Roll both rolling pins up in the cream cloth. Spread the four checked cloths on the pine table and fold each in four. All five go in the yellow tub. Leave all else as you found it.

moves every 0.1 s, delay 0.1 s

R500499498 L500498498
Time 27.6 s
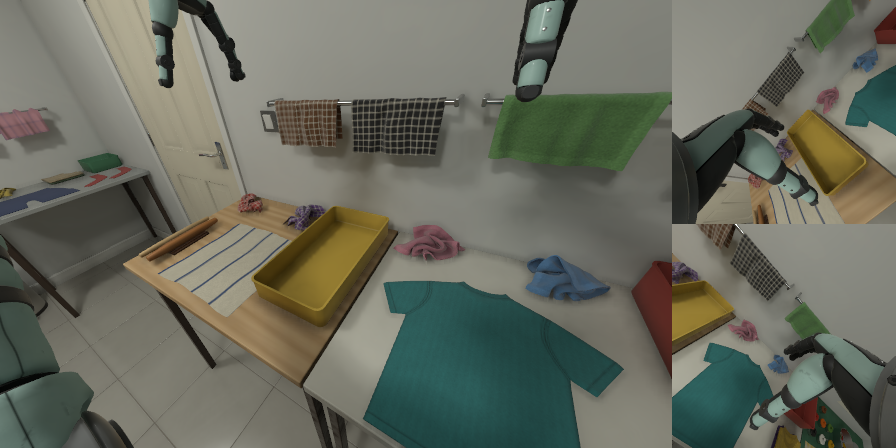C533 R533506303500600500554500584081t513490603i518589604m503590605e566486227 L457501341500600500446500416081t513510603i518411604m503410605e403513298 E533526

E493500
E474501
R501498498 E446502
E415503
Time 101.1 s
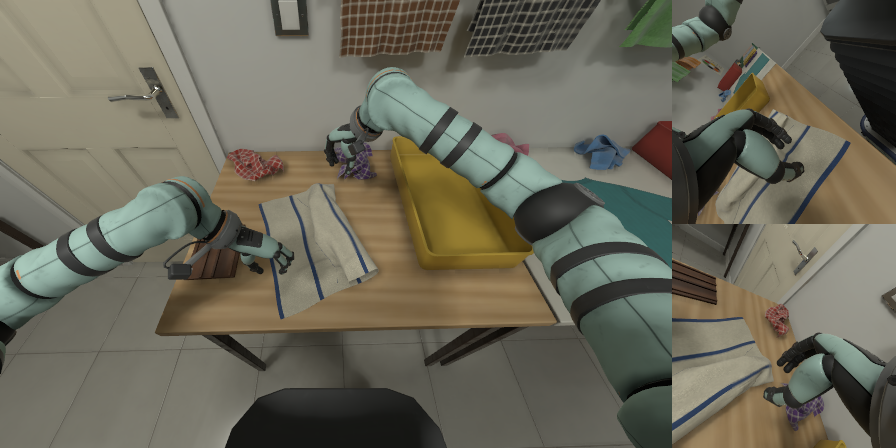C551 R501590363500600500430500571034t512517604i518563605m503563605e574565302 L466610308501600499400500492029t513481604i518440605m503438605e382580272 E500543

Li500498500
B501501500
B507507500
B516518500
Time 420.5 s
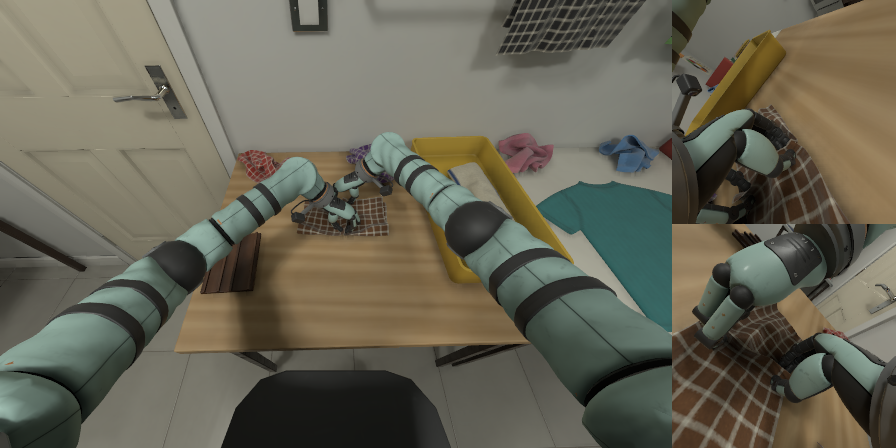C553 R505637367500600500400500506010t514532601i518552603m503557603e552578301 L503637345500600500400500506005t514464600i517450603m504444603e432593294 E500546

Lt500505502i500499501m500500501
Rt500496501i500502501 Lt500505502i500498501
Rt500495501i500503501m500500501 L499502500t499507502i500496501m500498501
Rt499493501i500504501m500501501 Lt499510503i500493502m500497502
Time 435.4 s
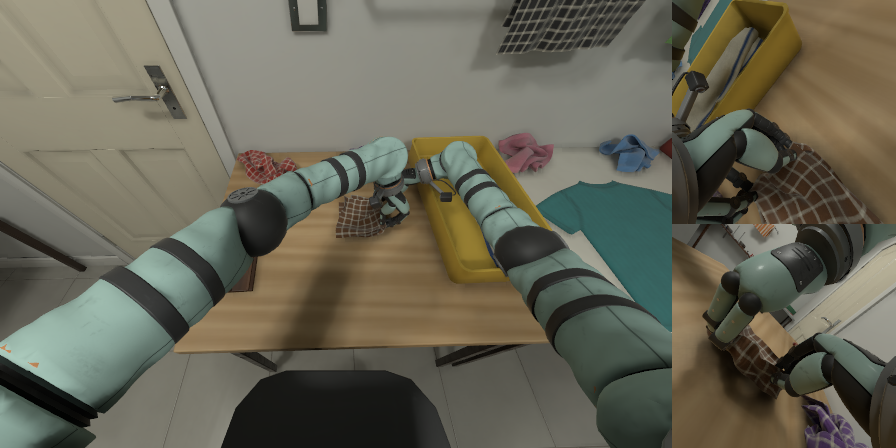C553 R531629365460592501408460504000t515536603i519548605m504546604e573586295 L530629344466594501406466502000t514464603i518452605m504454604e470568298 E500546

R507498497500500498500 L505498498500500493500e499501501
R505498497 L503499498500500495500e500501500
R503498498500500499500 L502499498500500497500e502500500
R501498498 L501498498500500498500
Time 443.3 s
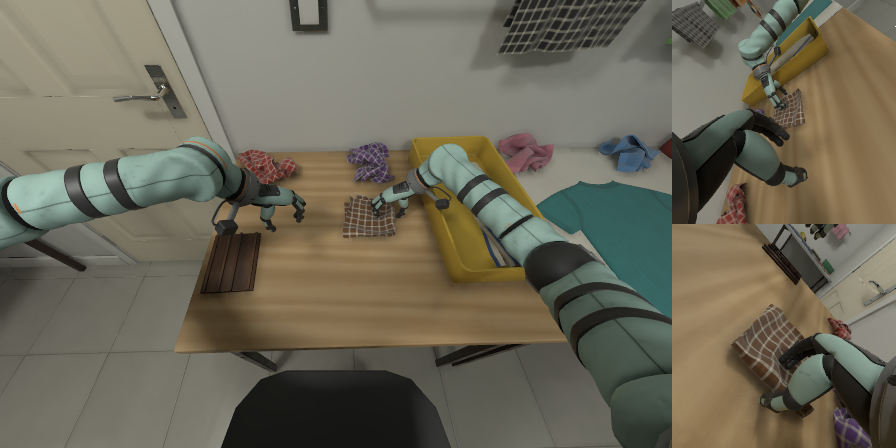C553 R535636356500600500401500511046t513510605i517569605m503569605e586588289 L472605327500600500413500451044t513489605i517432605m504433605e385558285 E500546

Rt501512498i500492499m500495499
Rt500501500i500499500m500499500
Rt500507499i500494499m500497500
Rt500510498i500491499m500495500
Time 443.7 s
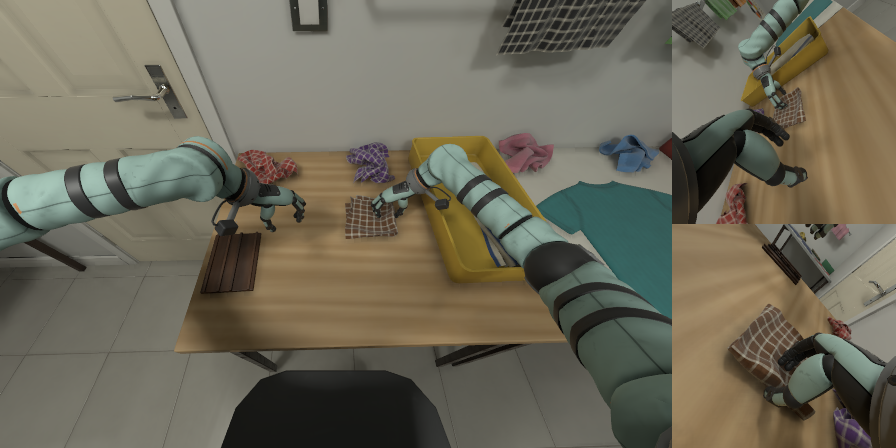C553 R535636357500600500401500511034t513518604i517564605m503566605e585588289 L472605327500600500413500451044t513489605i517432605m504433605e385558285 E500546

Rt501515497i500489498m500494499
Rt501518495i500487497m500492498
Rt501512497i500491498m500493499
Rt500506499i500496500
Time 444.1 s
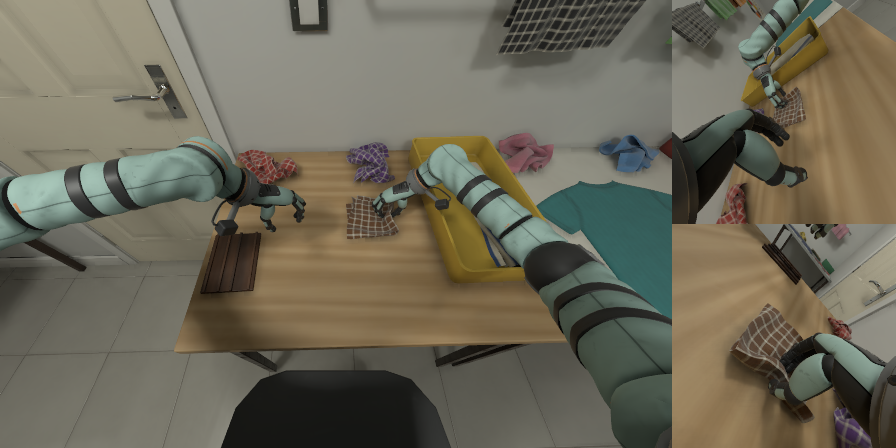C553 R535636357500600500401500511015t514530602i518554603m504560604e585589289 L472605327500600500413500451044t513489605i517432605m504433605e385558285 E500546

R500499498t500498502i500501501m500498501
Rt499496502i500501501m500499501
R500499499t499495502i500502501
Rt499495502i500502501
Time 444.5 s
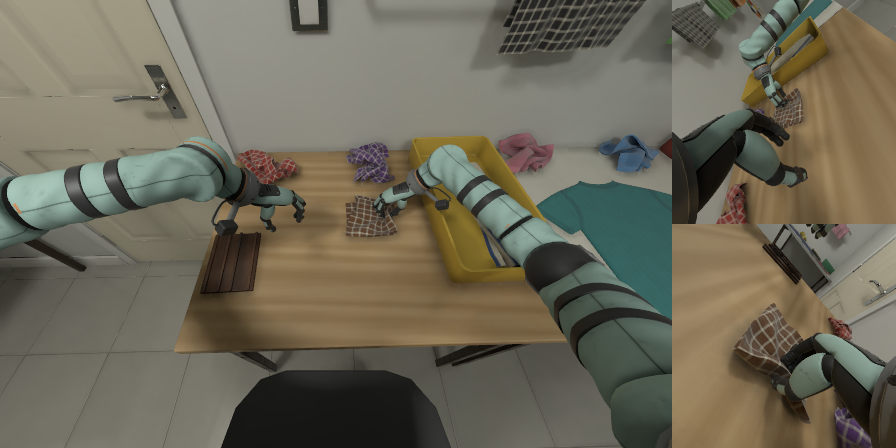C553 R535636356500600500401500511008t514533602i518551603m503556604e586589289 L472605327500600500413500451044t513489605i517432605m504433605e385558285 E500546

R500500499
Rt500496501i500502501m500500501
Rt500494501i500505501m500502501
Rt500493501i500506501
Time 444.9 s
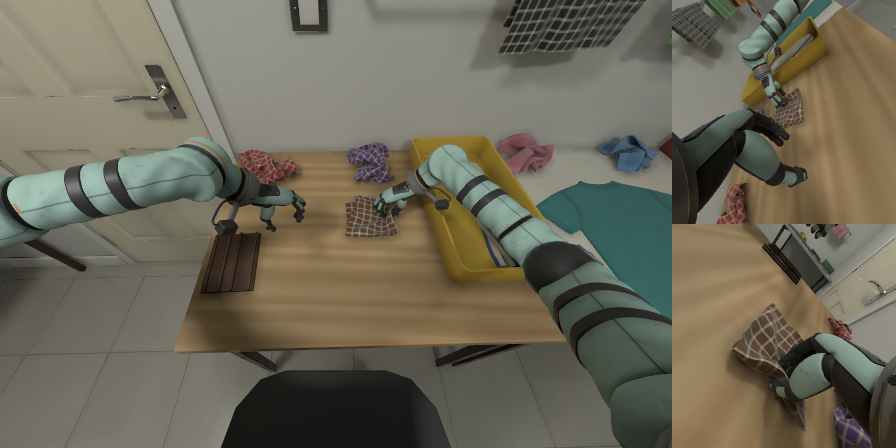C553 R535636357500600500401500511013t513528604i518552604m504555604e585589289 L472605327500600500413500451044t513489605i517432605m504433605e385558285 E500546

Ri500506501m500503501
R500499499i500506501
Rt500501500i500502501m500500501
R500500499t500501500
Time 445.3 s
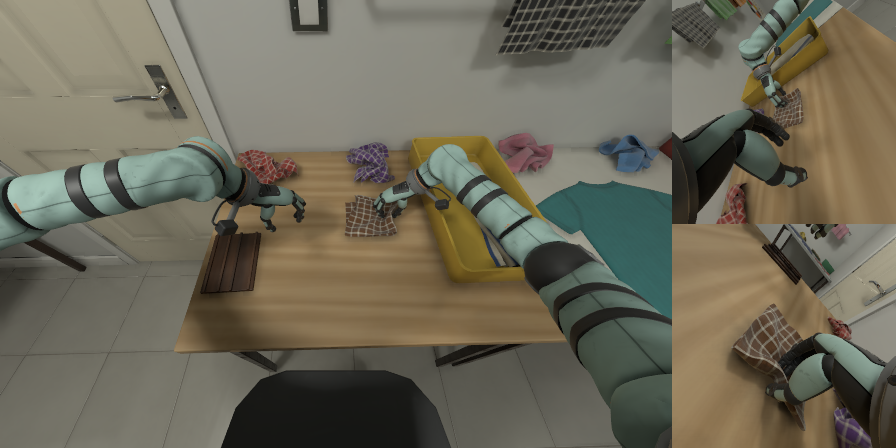C553 R535636357500600500401500511022t512522605i517556605m504557605e585589289 L472605327500600500413500451044t513489605i517432605m504433605e385558285 E500546

Rt500503500m500499501
Rt500503499
Rt501510497i500496499m500498499
R501500499t500501500i500501500m500499500
Rt501506498i500497499m500498499
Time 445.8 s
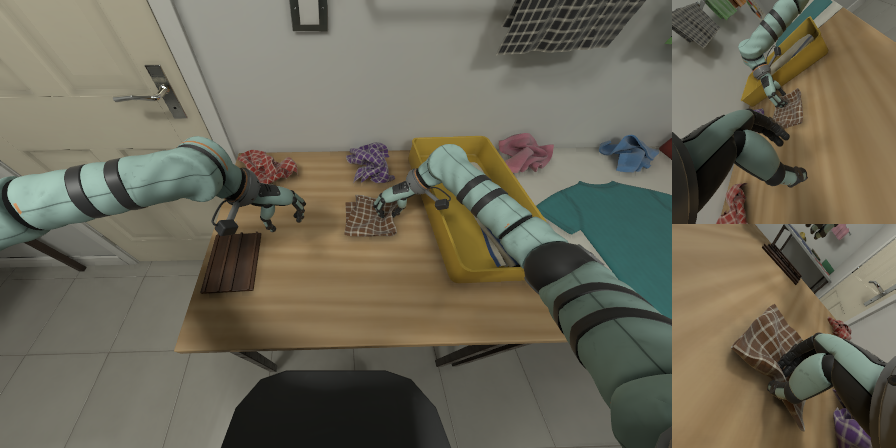C553 R535636357500600500401500511014t513528603i517554605m504555605e585589289 L472605327500600500413500451044t513489605i517432605m504433605e385558285 E500546

Rt501510497i500493498m500496499
Rt502518493i500488496m500494498
Rt503523489i499485494m500492497
Rt502518492m500493498
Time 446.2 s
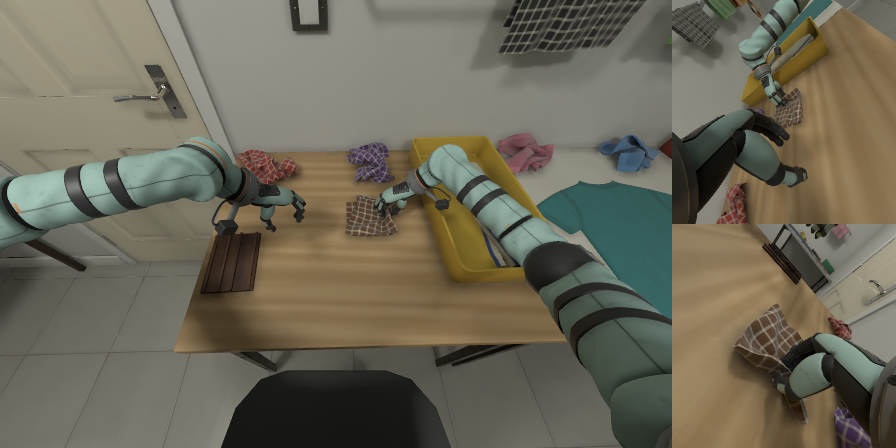C553 R536636356500600500401500511001t514536601i518549603m504551603e585589289 L472605327500600500413500451044t513489605i517432605m504433605e385558285 E500546

Rt501514494i500489496
Rt502515493i500487496m500495499
Ri500486495m501494498
Rt502518491i499484494m501493498
hold
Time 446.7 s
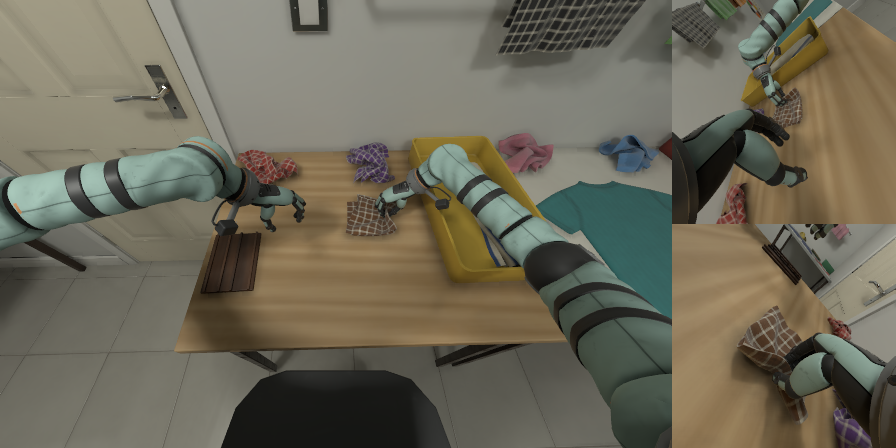C553 R535636357500600500401500511000t514538601i516549604m504548604e586588290 L472605327500600500413500451044t513489605i517432605m504433605e385558285 E500546

Rt503520489i501483493m500492497
Rt503523488i501481492m500491496
R500500499t503523487i499480491
Rt501523487m500491496
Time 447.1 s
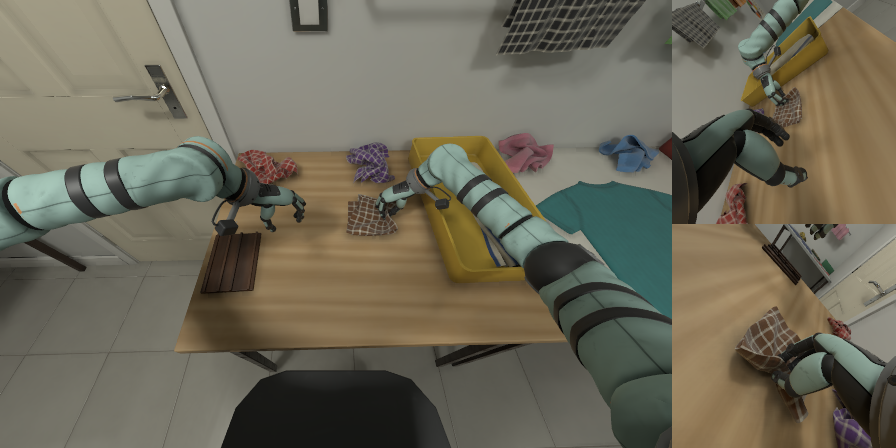C553 R535636357500600500401500511000t516539601i523548605m504547604e586588290 L472605327500600500413500451044t513489605i517432605m504433605e385558285 E500546

hold
R501501499t502524486i496480490
hold
Rm502491495
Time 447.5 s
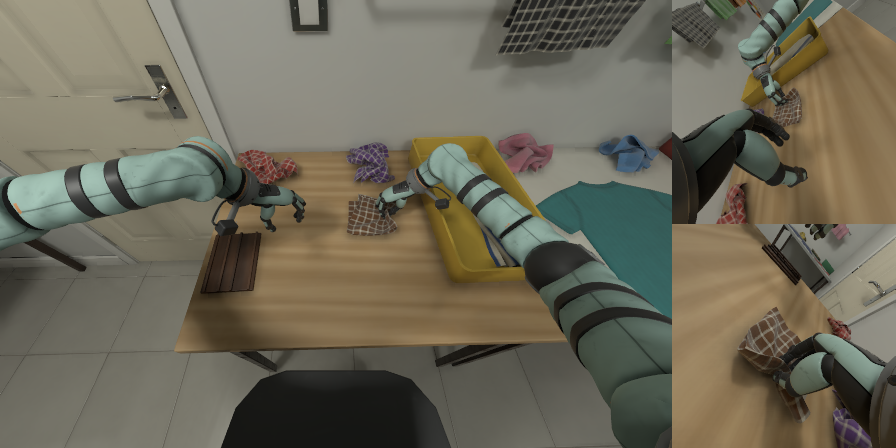C553 R535636357500600500401500511000t513539601i519549605m502547604e586588290 L472605327500600500413500451044t513489605i517432605m504433605e385558285 E500546

hold
Ri499479490
hold
Rm500490495
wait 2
R501501499
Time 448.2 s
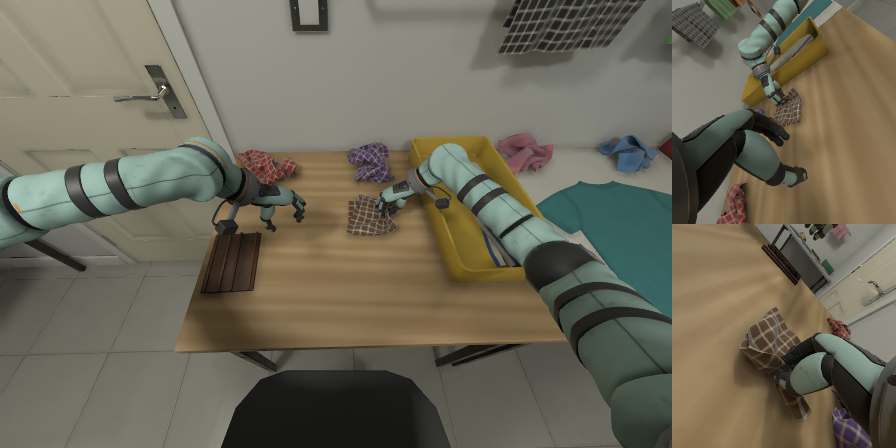C553 R535635357500600500401500511000t513539601i518549605m503547604e586588290 L472605327500600500413500451044t513489605i517432605m504433605e385558285 E500546

R501500499
R500499499
R500499499
R501497499
R501496499
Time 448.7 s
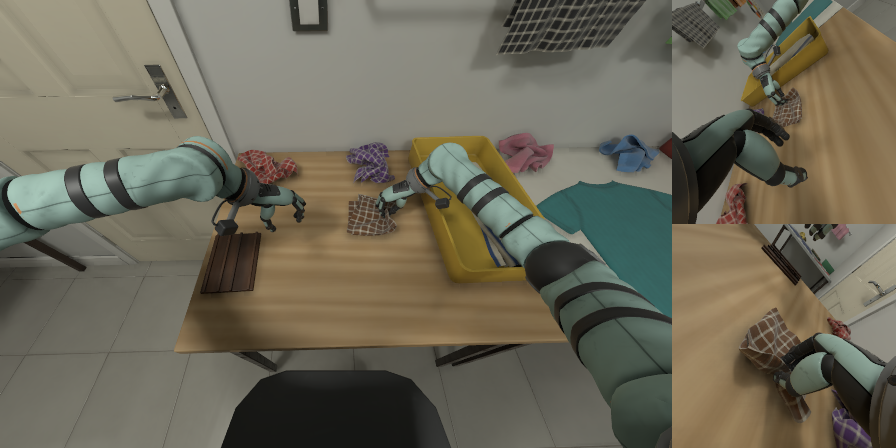C553 R535635356500600500401500511000t513539601i518549605m503547604e586588289 L472605327500600500413500451044t513489605i517432605m504433605e385558285 E500546

R500494499
R500491499
R501489498
R500487498
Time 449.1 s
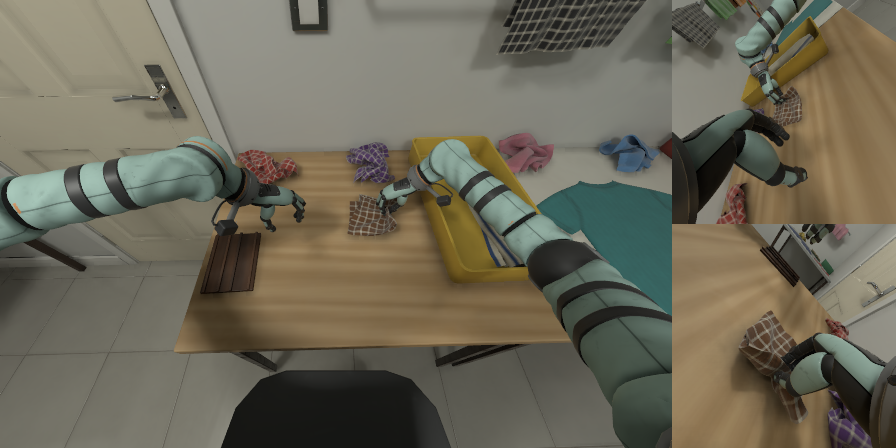C553 R535633356500600500401500511000t513539601i518549605m503546604e586587289 L472605327500600500413500451044t513489605i517432605m504433605e385558285 E500546

R500486499
R500484499
R500482499
R500484499
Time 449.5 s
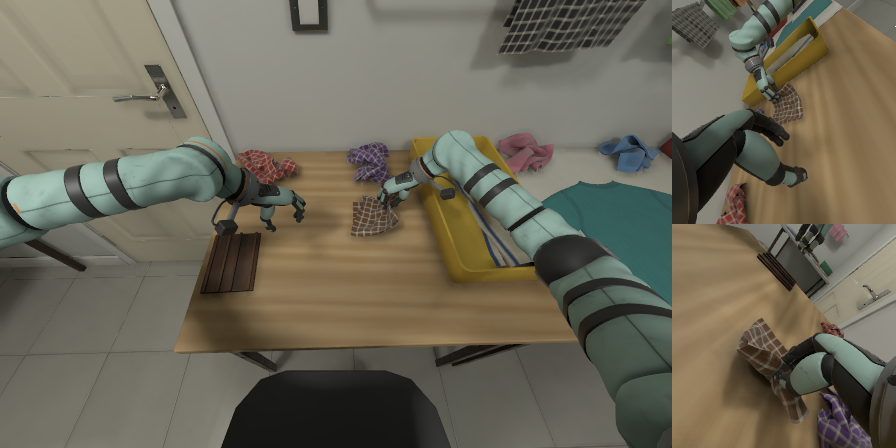C553 R535626356500600500401500511000t513539601i518549605m503546604e588585290 L472605327500600500413500451044t513489605i517432605m504433605e385558285 E500546

R500491499
hold
hold
hold
R499490499
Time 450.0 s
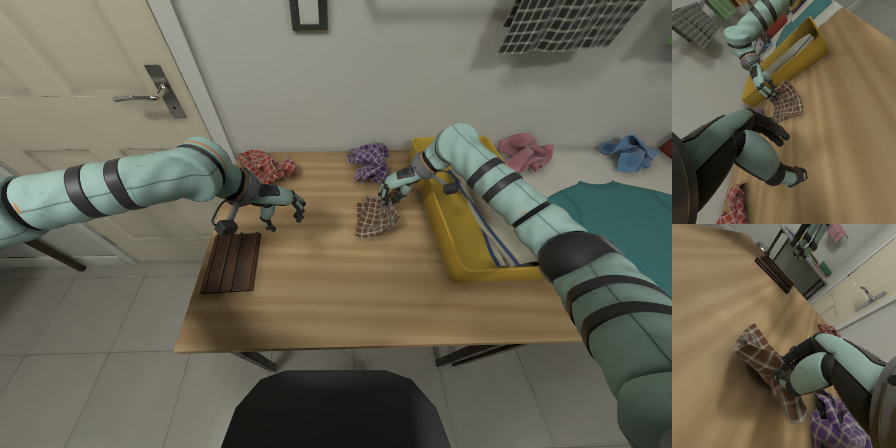C553 R535624356500600500401500511000t513539601i518549605m503546604e589583291 L472605327500600500413500451044t513489605i517432605m504433605e385558285 E500546

R498481499
R499473499500501500500
R500467499
R501463500500504500500
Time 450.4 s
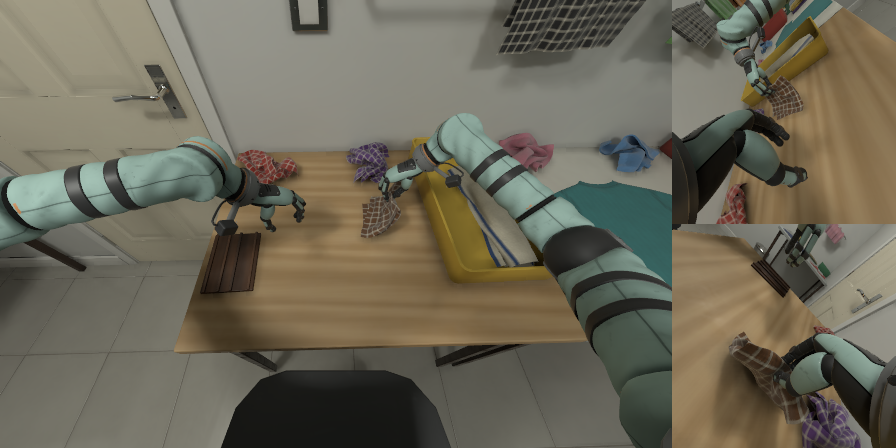C553 R535617356500600500401500511000t513539601i518549605m503546604e590580292 L472605327500600500413500451044t513489605i517432605m504433605e385558285 E500546

R502463502500508500500
R503466503500511500500
R504470504500513500500
R505475505500513500500
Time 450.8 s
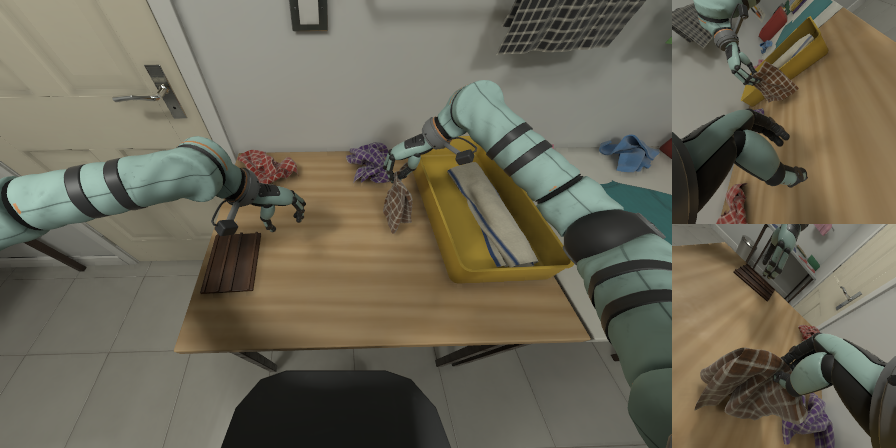C553 R536601358500600500402501522000t513539601i518549605m503546604e593573293 L472605327500600500413500451044t513489605i517432605m504433605e385558285 E500546

R505479505500512500500
R506482505500512500500
R507483505500512501500
R509483506501512501500
